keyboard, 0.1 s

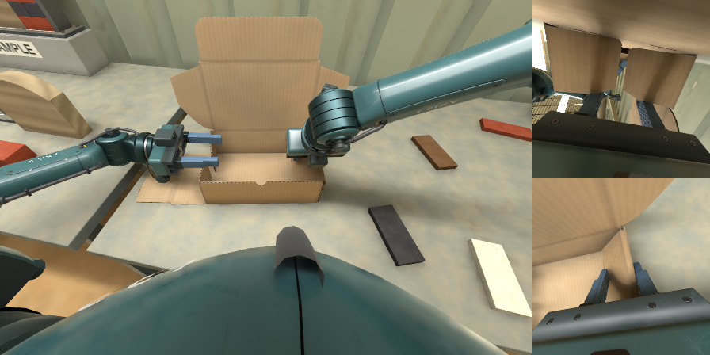R 96 355 354, 2 86 51, 100 -3 1, 43. L -113 326 342, 100 5 2, -2 -5 100, 57. Base. Head 6 51. Camera 1257, 0 78 63, 100 0 0

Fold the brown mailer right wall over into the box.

R> d3 f4 l3 x5 L> z2
